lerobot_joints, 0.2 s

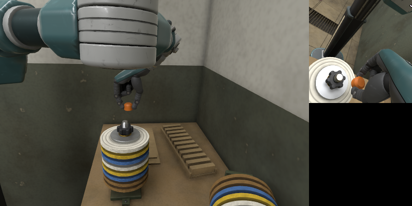R joints 95 64 -99 114 127 -89 -98, 355 -188 300, 0 0 -100, -83 56 0, 12, tips 15 26 124, 16 61 125, 7 45 63, -10 43 56, -22 41 51. Torso joints 774. Base. Camera 135 -717 527, 48 80 -36, 86 -50 4
{"j1.pos": 95.0, "j2.pos": 63.6, "j3.pos": -99.3, "j4.pos": 113.8, "j5.pos": 126.8, "j6.pos": -89.3, "j7.pos": -97.5, "grip.pos": 12, "thumb_x.pos": 15.0, "thumb_y.pos": 26.2, "thumb_z.pos": 123.9, "index_x.pos": 15.8, "index_y.pos": 61.4, "index_z.pos": 125.5, "middle_x.pos": 6.7, "middle_y.pos": 44.7, "middle_z.pos": 62.6, "ring_x.pos": -10.4, "ring_y.pos": 42.6, "ring_z.pos": 55.5, "little_x.pos": -22.1, "little_y.pos": 41.5, "little_z.pos": 50.6, "t1.pos": 774.0, "forward.pos": 0.0, "left.pos": 0.0, "turn_left.pos": 0.0}

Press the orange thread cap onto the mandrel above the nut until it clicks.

{"j1.pos": 93.3, "j2.pos": 65.3, "j3.pos": -98.9, "j4.pos": 113.4, "j5.pos": 125.4, "j6.pos": -90.1, "j7.pos": -99.4, "grip.pos": 0, "thumb_x.pos": 16.1, "thumb_y.pos": 39.5, "thumb_z.pos": 120.4, "index_x.pos": 17.8, "index_y.pos": 47.5, "index_z.pos": 121.0, "middle_x.pos": 6.7, "middle_y.pos": 44.9, "middle_z.pos": 63.3, "ring_x.pos": -10.6, "ring_y.pos": 42.9, "ring_z.pos": 55.3, "little_x.pos": -21.7, "little_y.pos": 41.4, "little_z.pos": 50.5, "t1.pos": 775.4, "forward.pos": 0.0, "left.pos": 0.1, "turn_left.pos": 0.0}
